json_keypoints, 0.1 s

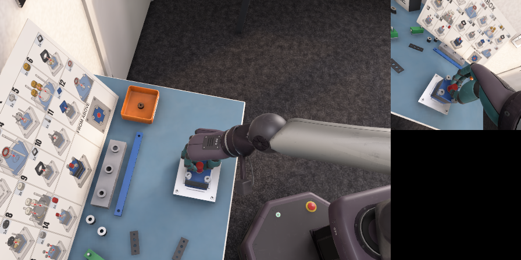R 461 -246 117, 1 0 -100, 91 -42 1, 10, tips 14 33 124, 24 58 125, 6 58 125, -11 43 56, -22 42 51. Base. Camera 584 14 925, -15 -40 -91, -97 24 6
{"arm": {"points": [459.8, -246.2, 236.5, 447.3, -240.0, 116.4, 474.4, -252.5, 116.6], "thumb": [14.4, 33.4, 124.1], "index": [24.0, 58.1, 124.7], "middle": [6.4, 58.2, 125.3], "ring": [-10.6, 43.0, 55.7], "little": [-22.3, 42.2, 50.8]}, "base": [0.0, 0.0, 0.000]}

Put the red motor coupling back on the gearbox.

{"arm": {"points": [458.6, -245.2, 224.9, 449.8, -240.5, 104.9, 468.0, -248.9, 105.0], "thumb": [16.0, 53.4, 117.1], "index": [22.0, 48.9, 121.2], "middle": [5.8, 48.4, 121.3], "ring": [-10.3, 43.1, 56.0], "little": [-21.9, 42.2, 50.7]}, "base": [-0.1, 0.1, 0.000]}
